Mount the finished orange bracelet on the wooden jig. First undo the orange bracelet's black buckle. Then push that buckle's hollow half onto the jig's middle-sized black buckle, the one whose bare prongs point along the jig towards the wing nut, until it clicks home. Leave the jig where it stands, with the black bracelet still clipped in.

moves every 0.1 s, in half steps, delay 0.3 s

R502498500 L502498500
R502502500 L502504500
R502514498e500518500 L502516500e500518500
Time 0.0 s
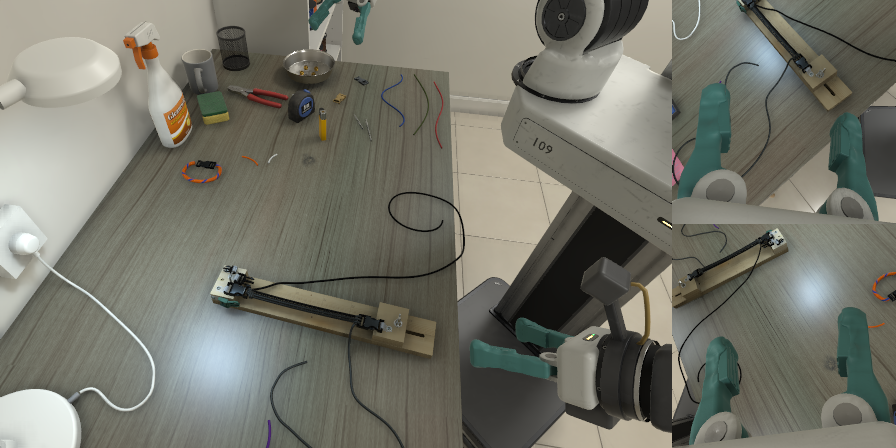C550 R502583425457560432414496551072e567499420 L543599293440560553580539546072e621506276

R502532498e500534498 L502532498e502534500
R502548498e500548500 L502546498e500548498
R502556500e497550506 L502556498e497554493
R502550500e497548504 L502552500e497550495
R502544500e500544500 L502546500e498546498
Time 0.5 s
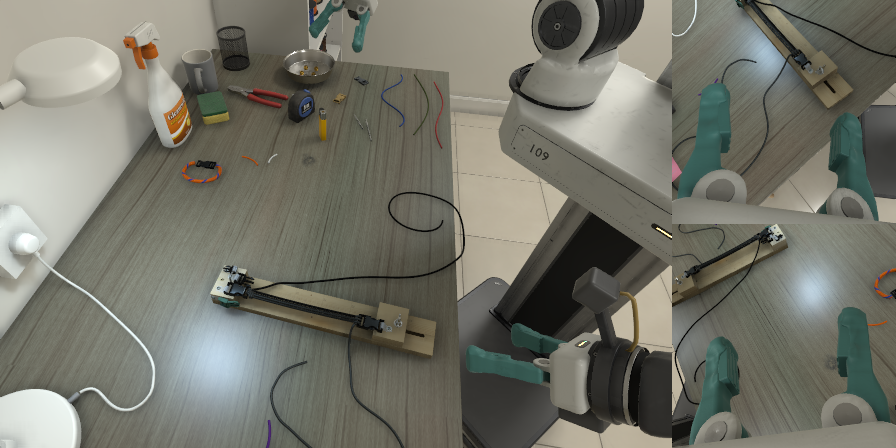C550 R502589424457560432414496551072e567505421 L543605293440560553580539546072e621512275

R504540499e500542498 L502540500e502542500
R504540499e502544498 L504540499e502542502
R502538500e502544498 L502538498e501542504
R502530500e505540495 L502530500e503536509
R502514500e503524494 L502516500e503520509
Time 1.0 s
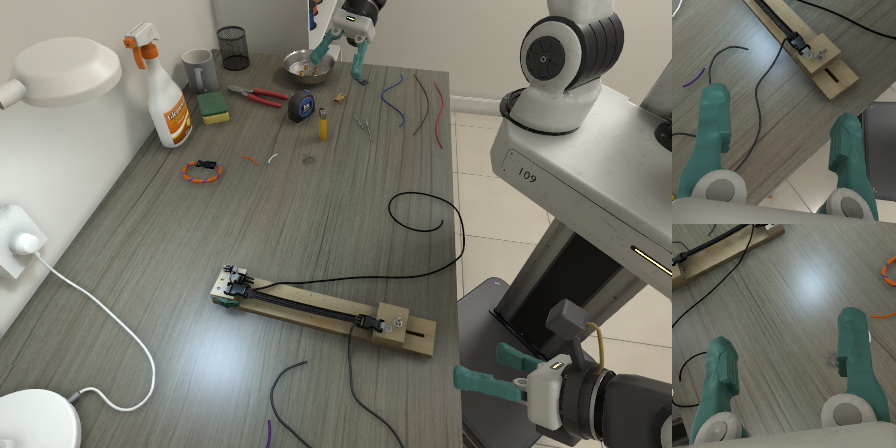C550 R502602424457560432414496551072e567516421 L543618292440560553580539546072e621524275

hold
hold
hold
hold
R484508501506516503500
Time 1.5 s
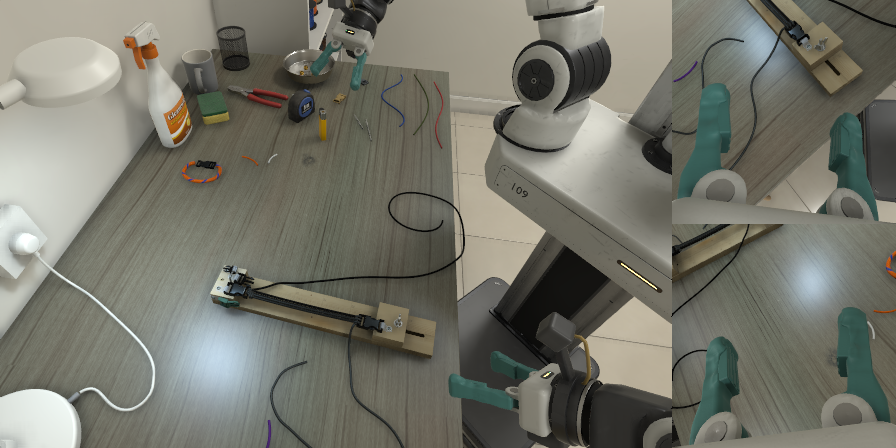C550 R502605425457560432414496551072e567521420 L543622293440560553580539546072e621528276

R463516502509530504500
R443526502513538504500
R426530503513540504500
R418534506513540506500
R415534507513540506500
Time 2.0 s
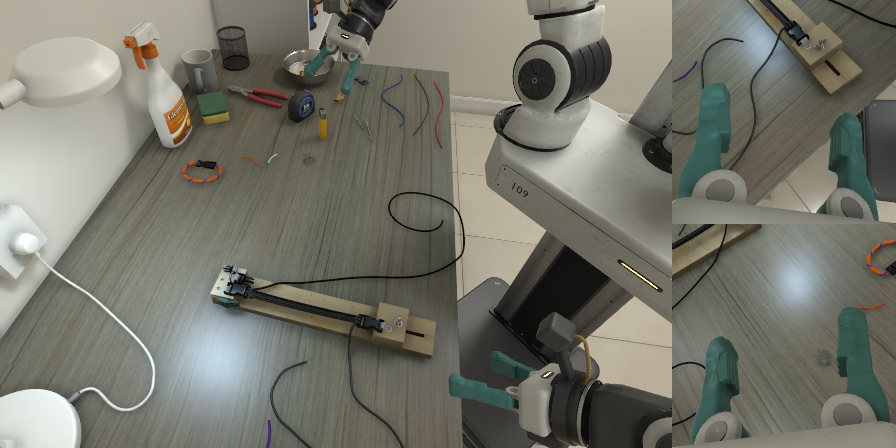C550 R493609425444562446426490566072e567521419 L543622292440560553580539546072e621528276

R417536508515542507500
R418534506515542507500
R420534506513542504500
R420534506511542504500
R422536506509540497500e435532478
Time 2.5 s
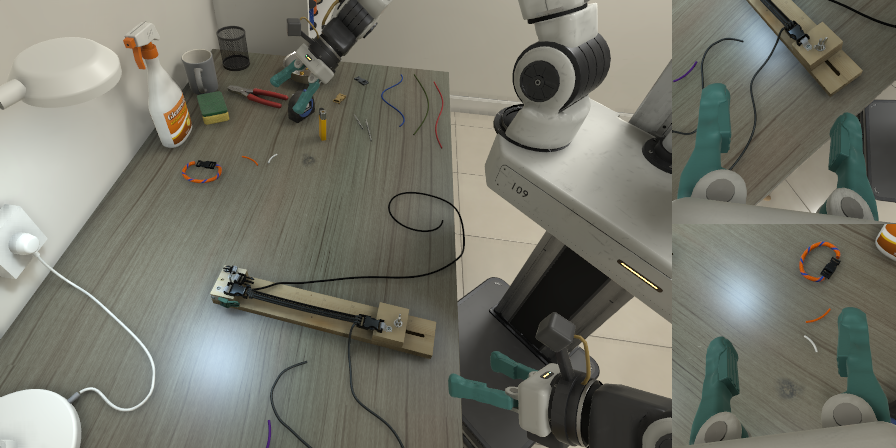C550 R473618426428563472449480584072e559525421 L543622293440560553580539546072e621528276

R422536504501536492500e425534456
R422534502494534487500e430540461
R421534500489534482500e441554491
R423536500485534479500e457572535
R422534502485534479500
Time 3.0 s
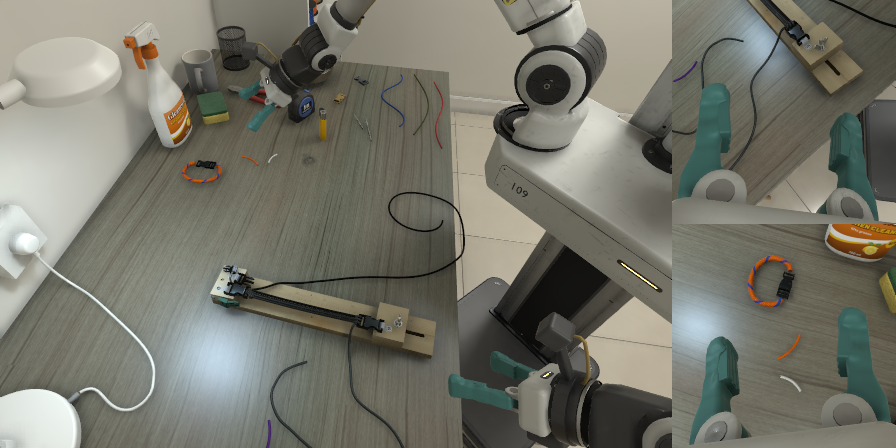C550 R453627427426567497477479595072e544535417 L543622292440560553580539546072e621529276

R424530507485534481500
R430528506483534481500
R447524501483534481500
R464518500485530481500
R484508499490520488500
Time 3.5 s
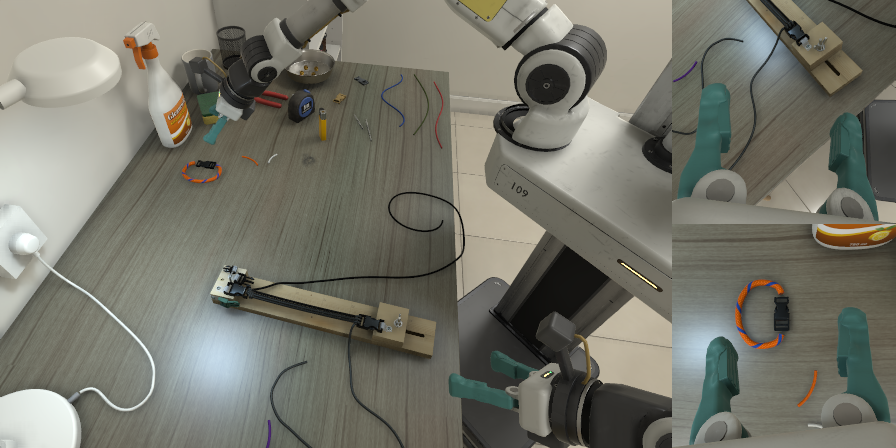C550 R434636428440580506502494600072e533556425 L543622293440560553580539546072e621528276

hold
R502496500500502500500
hold
hold
hold
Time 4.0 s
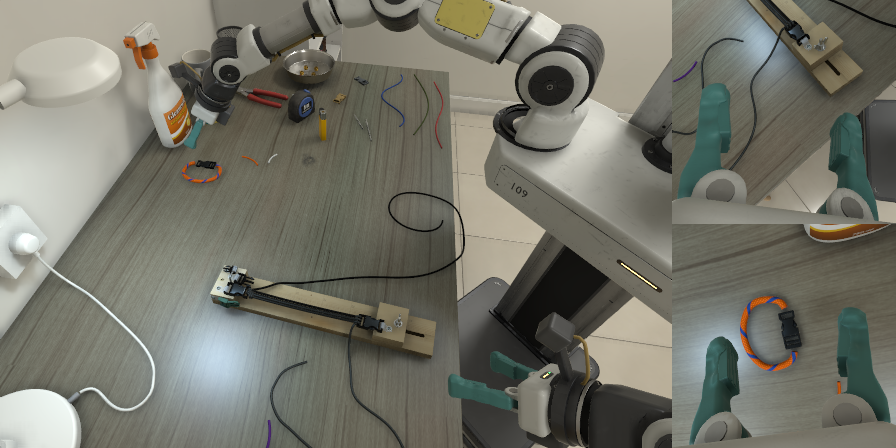C550 R429639428449586508516500599072e528566422 L543622293440560553580539546072e621528276

hold
R504496499
hold
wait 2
R504518499500500498460
R505540497499500494500
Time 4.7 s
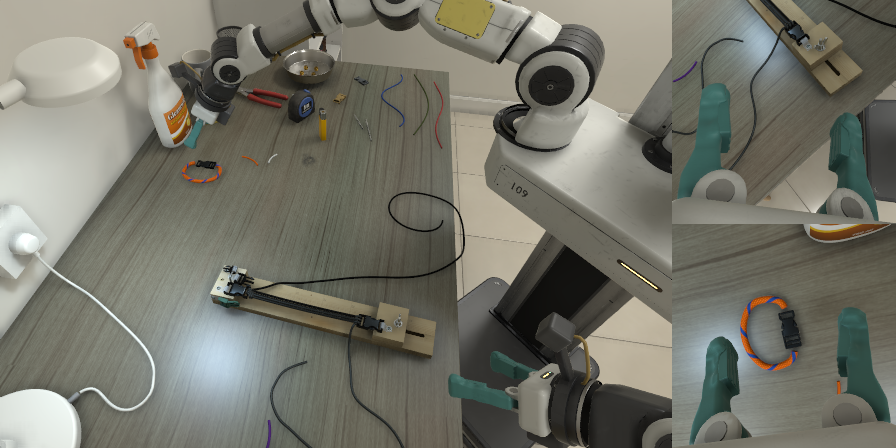C550 R429639428449586508516500599072e529565422 L543622293440560553580539546072e621528276

R507556495497500491500
R507558493497500491500
R505554495499500492500
R505546497499500492500
R505538497
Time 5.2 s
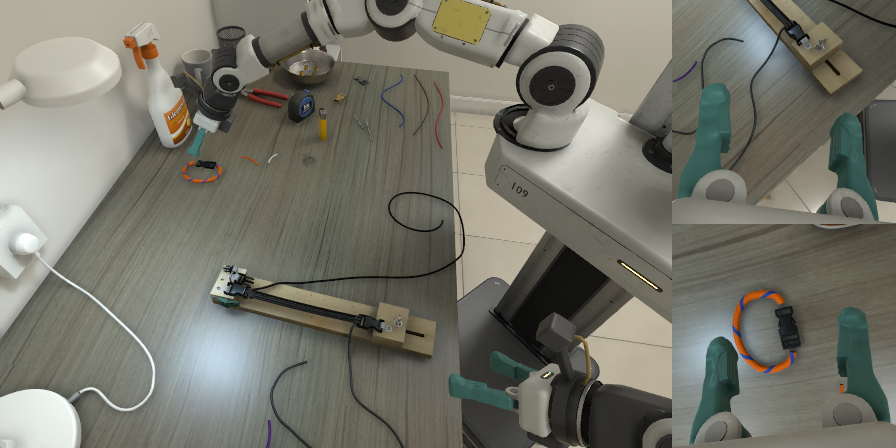C550 R429647427453588507516500599070e526573420 L543622293440560553580539546072e621528276

R504530499
R502520500
R502514498
R502506498
hold
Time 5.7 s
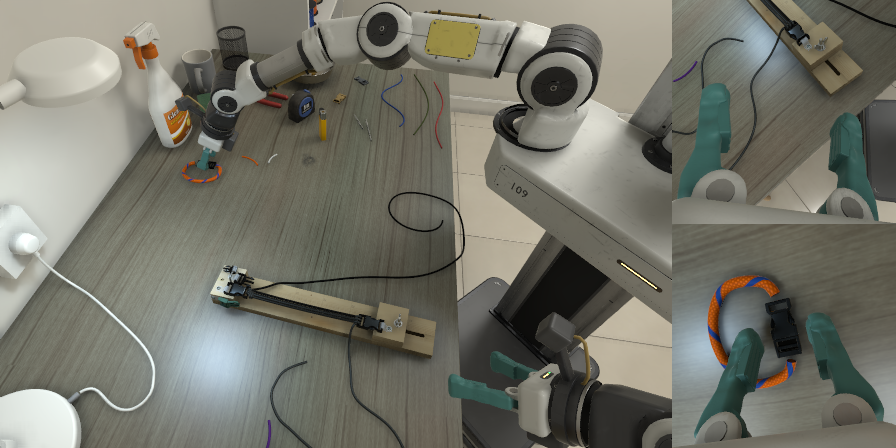C550 R430658427457590507516500599032e525582417 L543622293440560553580539546072e621528276

R502502500500500500483
hold
hold
hold
R502500498
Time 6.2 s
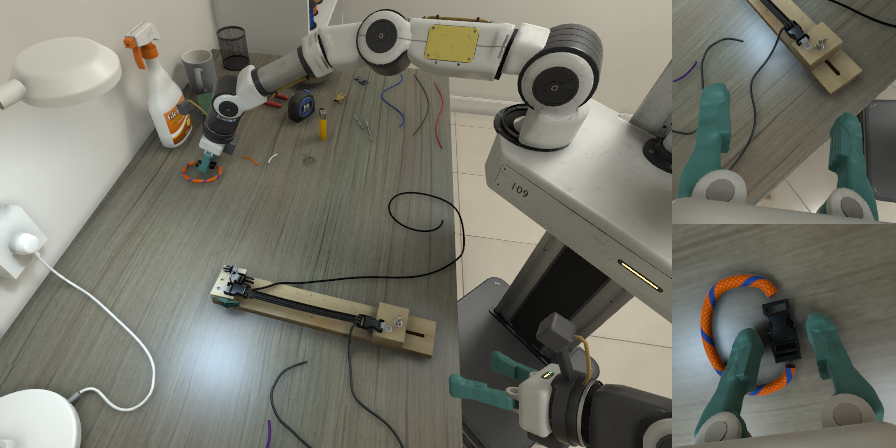C550 R430660427457590507516500599032e525583417 L543622292440560553580539546072e621528276

hold
R502500498500500500494
hold
hold
R502488498
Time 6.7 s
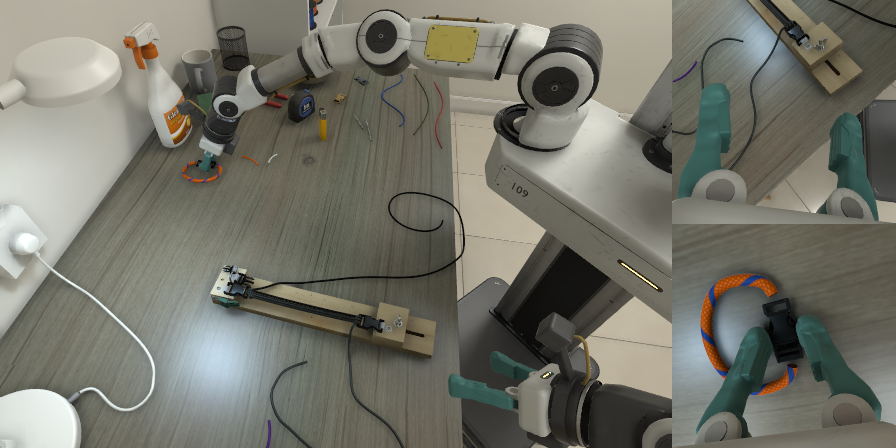C550 R430660427457590507516500599019e525583417 L543622293440560553580539546072e621528276

R504474499
R512460500
R525454496
R548462492500502500500
R571478488
R590492486500502500500
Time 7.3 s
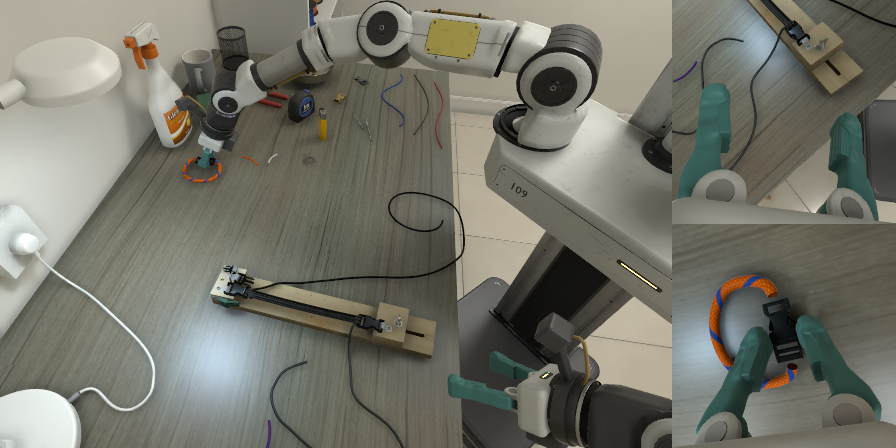C550 R431655426457590507516500599019e526575420 L543622292440560553580539546072e621528276

R600498483500502500500
R607498483e529416487
R607498481498502498500
R609500479
R609504479500502498500
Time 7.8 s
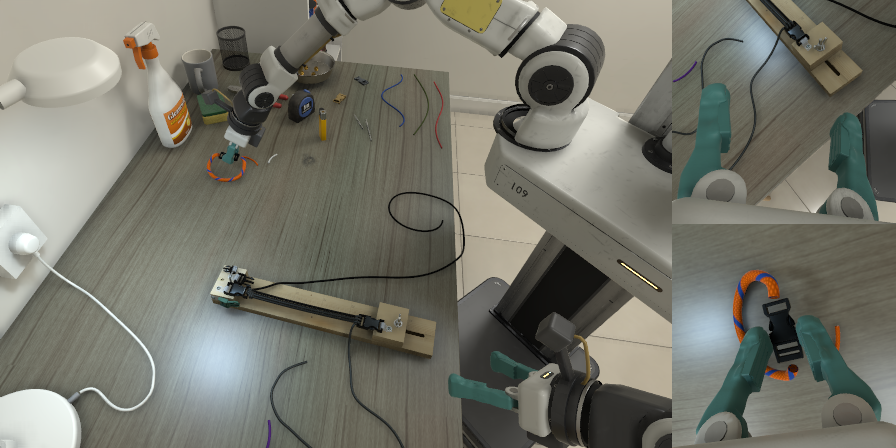C550 R450651423456589508518500598019e533551421 L543622293440560553580539546072e621528276

R609502479500502498500e493448359
R605496478500504498500e502464366
R605496482
R602498484
R600498485500502500500
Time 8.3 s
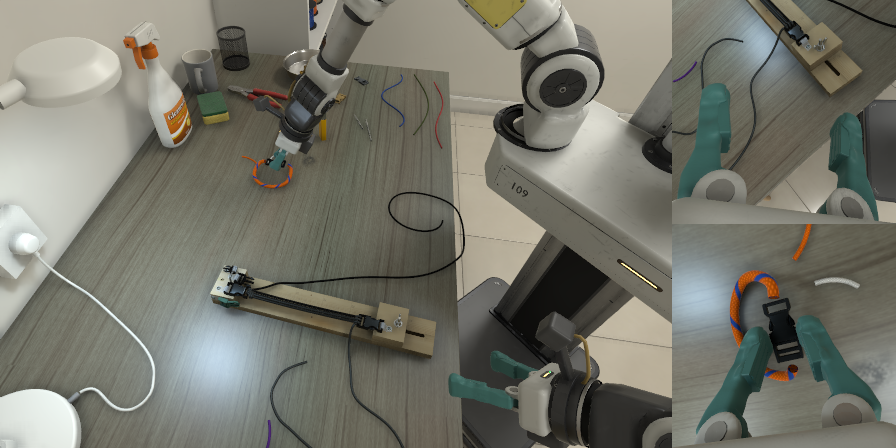C550 R476652418457590508519500598019e535536396 L543622292440560553580539546072e621528276

R594500484
R586500485500502500500
R578502485 L501498504500500500460
R565510489 L498500522501496492460
R552518491 L492502547503494482460
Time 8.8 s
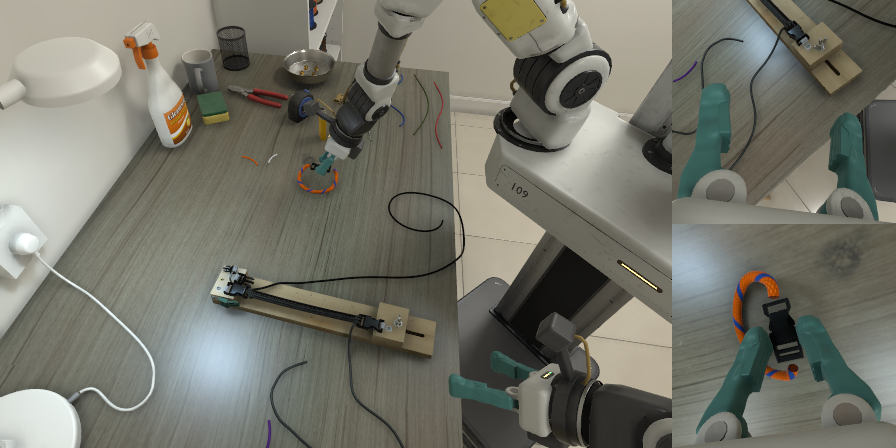C550 R501651415457590509522500598019e538533382 L543622292440560553580539546072e621528276

R533526496500502500500 L487504573506492479500
R516530499 L481504592506492477468
R506526499 L482506602506492477500
R502520500500498500513 L481504604504492478500
R502510500 L481504604504492478500
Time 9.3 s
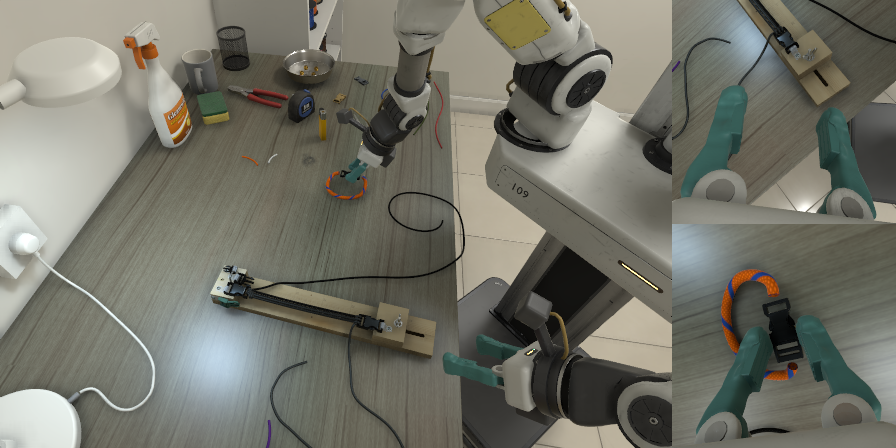C550 R514656412457590510523500597019e535538376 L541623303445565552581528551032e616526281

R502502500500500500500 L481504604504492478500
L481504606504490480500
L482504602503488484500
L480502602500482488500
R502496500 L478502602498478489500
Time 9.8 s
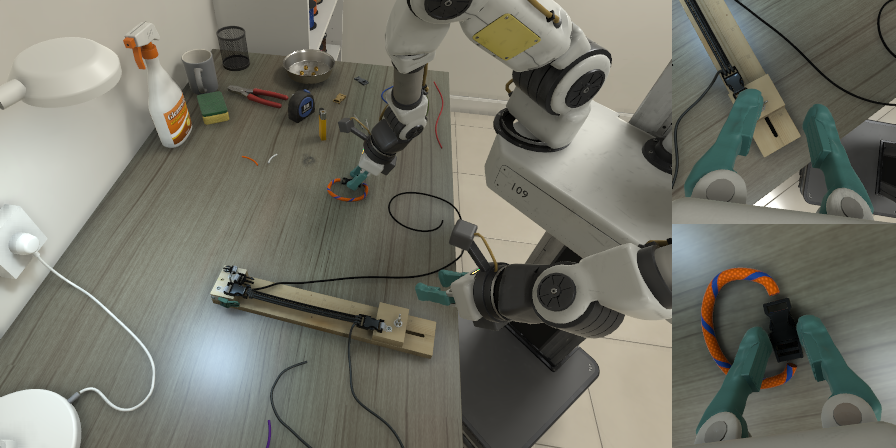C550 R514659412457590510523500597032e533541376 L535624329455573552582510557030e606526291

R502480500 L479504604497478491500
R502462500500498502500 L480504602497478493500
R500440500493488505500 L478502602495476493500e467508583
R501428508484476507500 L478502602495476493500e468512588
R498426534480470509500 L477500604495478493500e465524569
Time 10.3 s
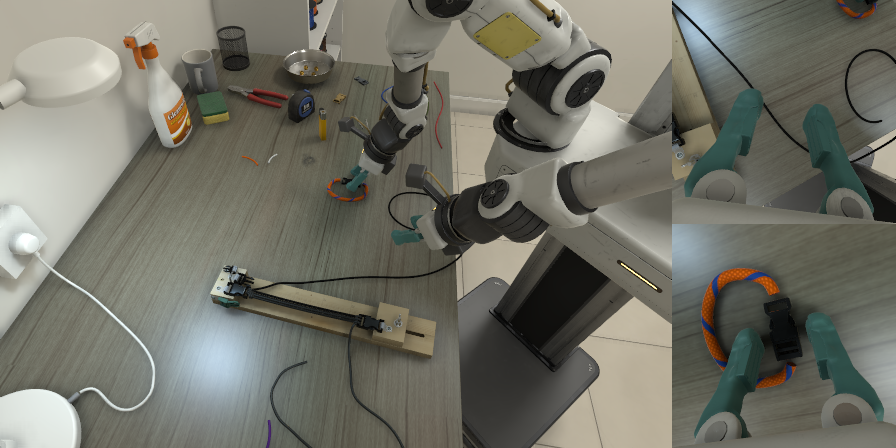C550 R514657412457590510523500597032e536537376 L530626355455578544572502569030e596529302

R498430559480470511500 L478506602497476491500
R498440577482470511500 L478512598497476491500
R498448589482470511500 L478520598497476493500
R500454591488470510500 L479532594495478493500
R502456592496470513500 L481546586495478493500
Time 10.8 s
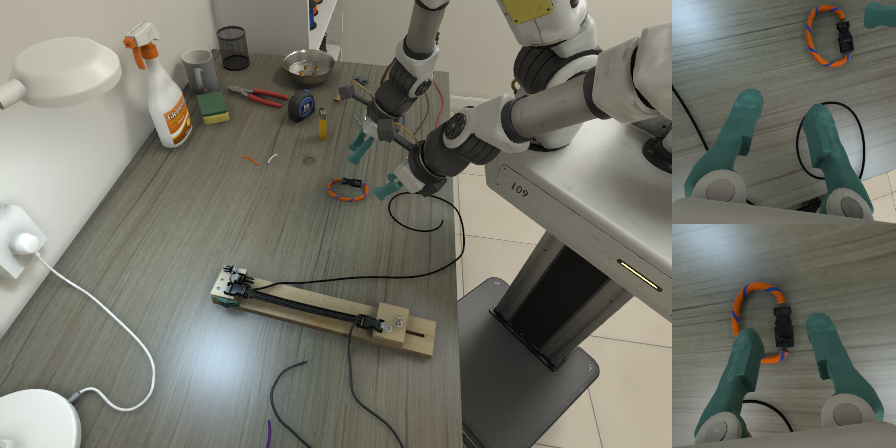C550 R513641420451587489502514599032e547525394 L524628381454583532557499582030e586536320

R502456594503470517500 L483560574497478493500
R499456595509470518500 L485566562497478493500
R497454595513470519500 L487562550497476493500
R498456589513472521500 L491554539497476493500
R499462575513472521500 L493542525497478493500
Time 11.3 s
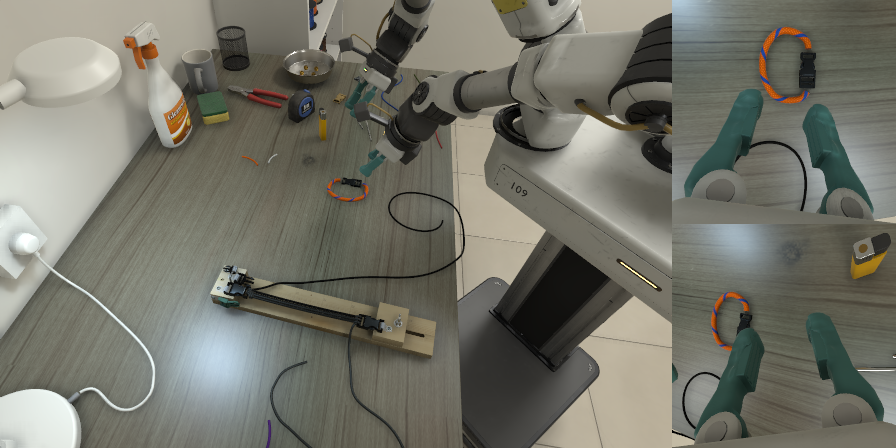C550 R512629443448580471474517595032e545529408 L519639403455587520540499592030e579555338

R500472557513474519500 L495532517497480493500
R501482531510482514500 L497516508497486495500
R500492510
hold
hold
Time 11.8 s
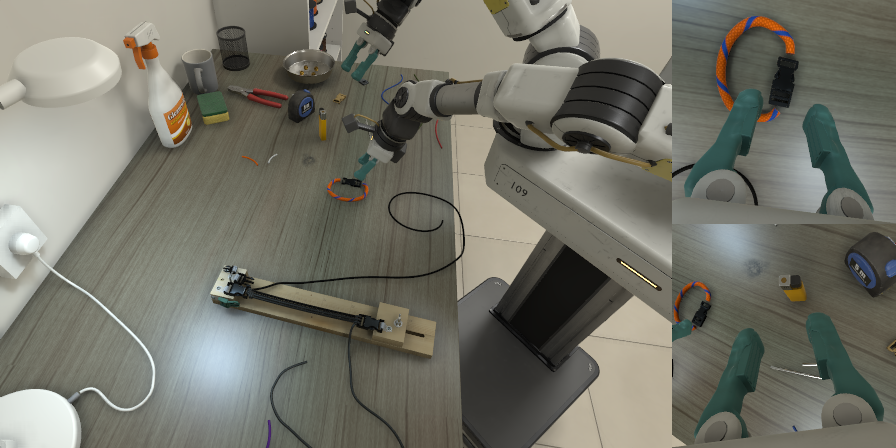C550 R512621462443575466451502587032e545533417 L517651412458590510522500598030e579570349

hold
hold
hold
R500498498 L503498496
hold
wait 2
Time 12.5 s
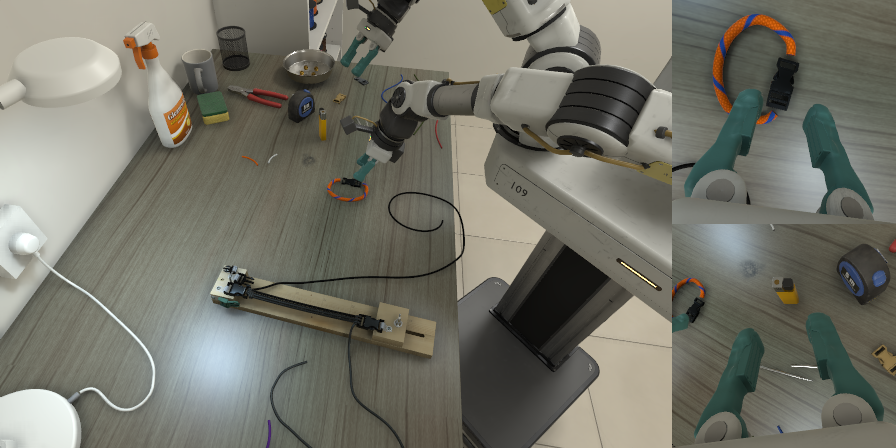C550 R511620463442574466449500586032e545533418 L517651412459591509520500598030e579570349

L496514497
L494530497500502500500
L496538497500504500500
L498532500
L500522500502502500500
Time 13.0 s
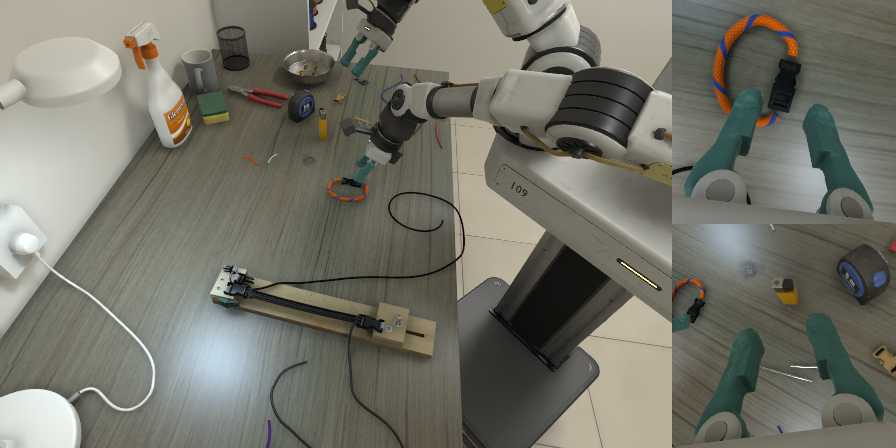C550 R511620463442574466449500586032e545533418 L516654412459591509521500598030e579572349

L502516498
L502506498
hold
L502502498
L502502498500500500470
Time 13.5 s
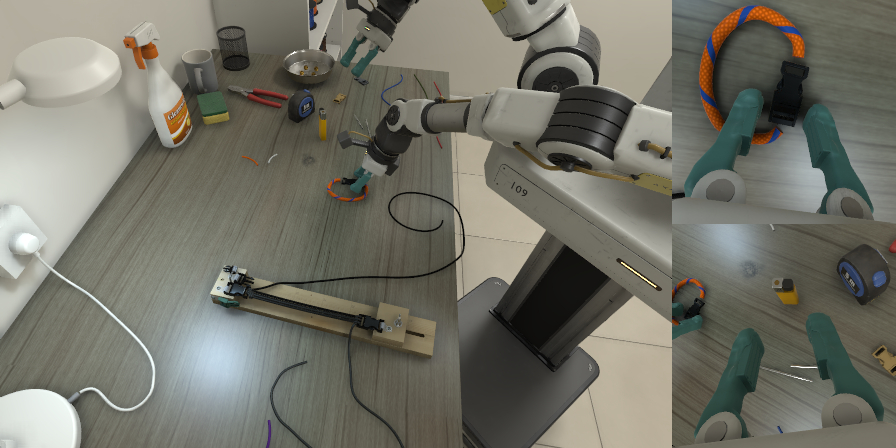C550 R511620463442574466449500586032e545533418 L516659412459591510522499597030e579577350

hold
hold
hold
hold
hold
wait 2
